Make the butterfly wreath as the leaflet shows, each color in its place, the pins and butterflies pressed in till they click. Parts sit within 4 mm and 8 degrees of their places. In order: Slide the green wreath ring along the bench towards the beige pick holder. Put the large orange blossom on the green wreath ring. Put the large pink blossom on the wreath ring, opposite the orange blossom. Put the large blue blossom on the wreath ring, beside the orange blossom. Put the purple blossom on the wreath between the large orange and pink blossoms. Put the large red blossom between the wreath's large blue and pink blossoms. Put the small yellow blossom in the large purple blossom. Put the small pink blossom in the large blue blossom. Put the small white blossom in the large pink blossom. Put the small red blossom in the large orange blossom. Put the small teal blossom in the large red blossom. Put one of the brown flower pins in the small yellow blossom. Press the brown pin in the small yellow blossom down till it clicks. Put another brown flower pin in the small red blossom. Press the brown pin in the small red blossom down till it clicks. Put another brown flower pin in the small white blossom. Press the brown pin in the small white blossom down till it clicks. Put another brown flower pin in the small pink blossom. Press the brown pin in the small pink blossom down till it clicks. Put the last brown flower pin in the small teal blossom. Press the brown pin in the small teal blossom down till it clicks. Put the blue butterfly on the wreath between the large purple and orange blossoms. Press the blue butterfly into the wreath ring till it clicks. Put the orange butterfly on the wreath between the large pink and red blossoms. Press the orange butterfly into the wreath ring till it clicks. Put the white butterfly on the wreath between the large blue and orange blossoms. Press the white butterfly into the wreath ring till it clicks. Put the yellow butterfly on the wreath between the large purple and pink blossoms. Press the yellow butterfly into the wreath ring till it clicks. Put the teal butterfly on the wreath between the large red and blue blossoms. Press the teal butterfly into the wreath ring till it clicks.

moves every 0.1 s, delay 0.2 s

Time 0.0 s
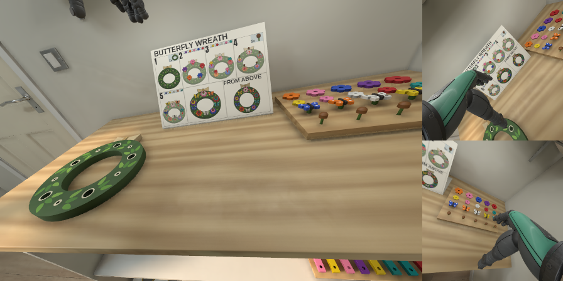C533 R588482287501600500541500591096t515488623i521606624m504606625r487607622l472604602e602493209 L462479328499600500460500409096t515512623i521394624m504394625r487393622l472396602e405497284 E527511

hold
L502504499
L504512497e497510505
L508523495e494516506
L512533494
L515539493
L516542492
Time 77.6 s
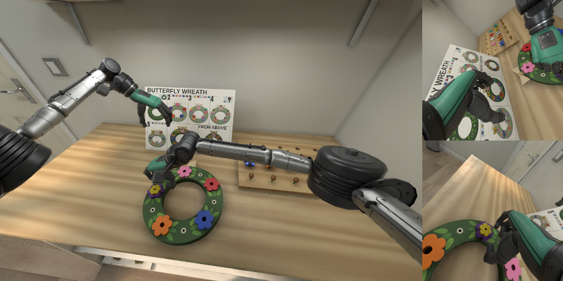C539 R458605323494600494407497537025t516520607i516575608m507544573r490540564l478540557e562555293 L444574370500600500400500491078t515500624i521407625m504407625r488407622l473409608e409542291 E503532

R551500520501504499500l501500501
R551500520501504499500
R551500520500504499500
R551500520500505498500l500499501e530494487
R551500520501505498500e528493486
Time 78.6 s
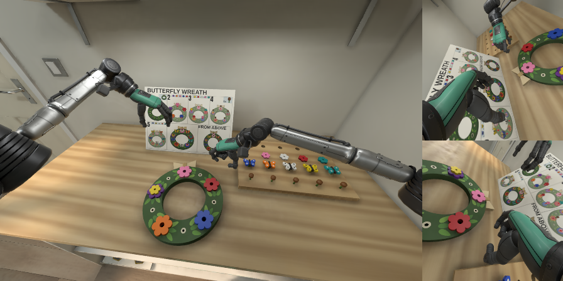C539 R517605346498600498415499553025t516519607i516575608m507543574r490540566l479539560e600551278 L444574370500600500400500491078t515500624i521407625m504407625r488407622l473409608e409542291 E503532

R551500520501504498500e513497489
R551499521501504499500e510498491
R550501520500504499500e507499493
R550502520500503499500e504500496
R547505519e501501498
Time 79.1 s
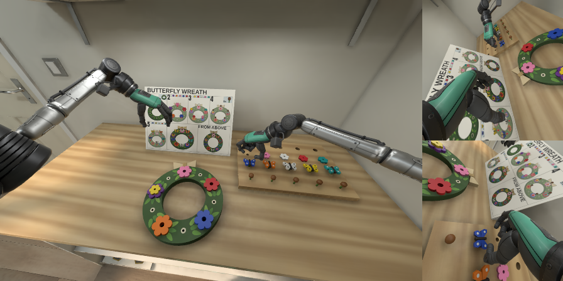C539 R545605358500600499419500559025t516519607i516575608m507543574r490540566l479539560e606550273 L444574370500600500400500491078t515500624i521407625m504407625r488407622l473409608e409542291 E503532

R536509514501501500500
R522512508
R510509503
R502502501500500499500
hold
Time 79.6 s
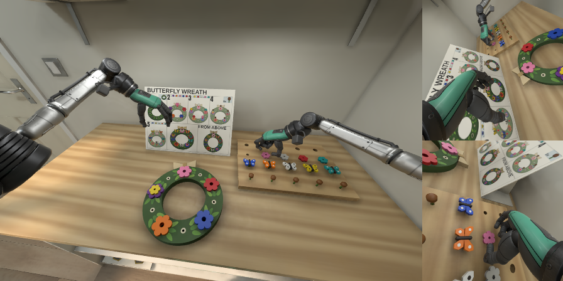C539 R562609364500600500420500560025t516519607i516575608m507543574r490540566l479539560e606552272 L444574370500600500400500491078t515500624i521407625m504407625r488407622l473409608e409542291 E503532

hold
hold
R499507500
R499514500t501502500i501497500
R499513500t501504500i501495500
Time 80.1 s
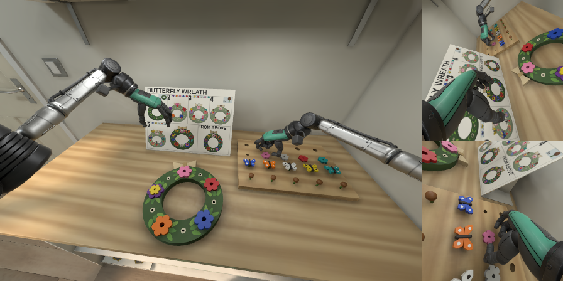C539 R561610364500600500420500560025t516519607i516575608m507543574r490540566l479539560e606552273 L444574371500600500400500491078t515500624i521407625m504407625r488407622l473409608e409542291 E503532

R500507500i501495500
R500503500i500495500
Ri500495500
Rt500498500i501495500
Rt500499500i500499500
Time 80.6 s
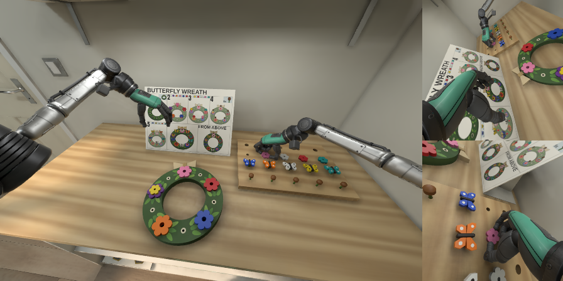C539 R561614365500600500420500560018t517523607i517568608m507543574r490540566l479539560e605554273 L444574371500600500400500491078t515500624i521407625m504407625r488407622l473409608e409542291 E503532

Rt500502499i500498499r500500499l500500499
Rt500506498i500497498m500500497r500500497l501500498
Rt501507498i501495498l501500497
Rm500500497r500500497
Rm500500497r500500497l501501497
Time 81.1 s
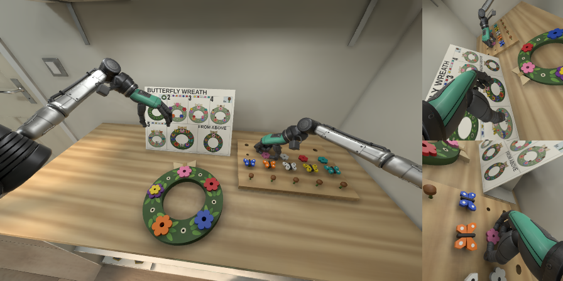C539 R561614364500600500420500560017t517524606i517568607m507543572r490540564l479539558e605554273 L444574371500600500400500491078t515500624i521407625m504407625r488407622l473409608e409542291 E503532

Rt500506498i501493498m500500497r500500497
R500499500m500500497r500500497l500500498
R500494500m500500497r500500497l500500498
R500487500t500504498i501494498m500500497l500500498
R496478496t500502499i501496499m500500497r500501498l500501498
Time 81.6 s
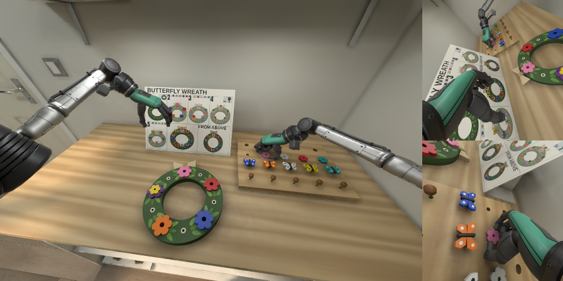C539 R561614364501600500420501560016t517524607i517568608m507543567r490540560l479539554e605554273 L444574370500600500400500491078t515500624i521407625m504407625r488407622l473409608e409542291 E503532

R489472490500499500500m500501498
R479476478500498500500m500501500r499502500l500501500
R470484469500497500500e513490488
R465492464499496500500t499502499m500500502
R463496463499496500500i500495498m500500501
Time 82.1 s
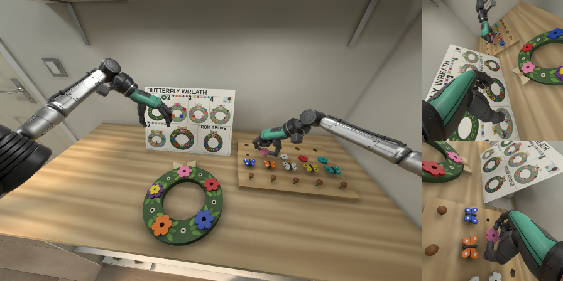C539 R555603358501600500419500559017t517524607i518568608m507544565r490541558l479540553e609550270 L444574370500600500400500491078t515500624i521407625m504407625r488407622l473409608e409542291 E503532

R463499462500495500500t499503499i500494498m500500499r500501499
R463500462500495501500t500504498r500501498l500501499
R464500462499495501500t500505498i501493497m500501497
R464500462499495500500i501492497l500501498
R463500463500495500500r500500499e498499504
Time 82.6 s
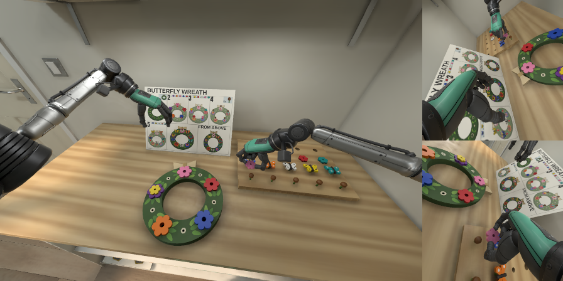C539 R533602335500600500414500551017t517524607i517568608m507545564r490543557l478541552e613549265 L444574371500600500400500491078t515500624i521407625m504407625r488407622l473409608e409542291 E503532

R463499463500495501500
R463499463499495501500
R463499463499495500500
R464500462500496500500t500504498i501494497r500501499
R464500462500496500500t500502498i501495498
